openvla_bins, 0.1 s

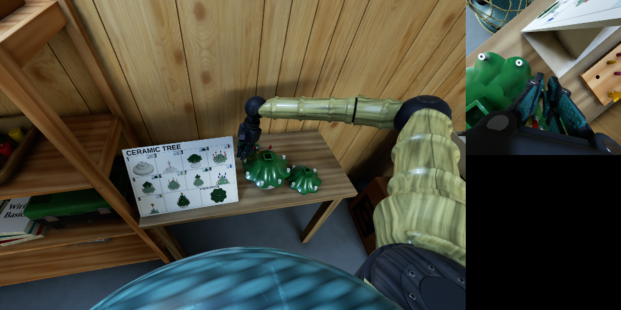R 48 -5 940, -17 76 63, -69 -55 47, 11. Base. Head -19 49. Camera 847, 0 -65 -76

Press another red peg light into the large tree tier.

128 130 130 128 128 128 0 128 128 128 128 128
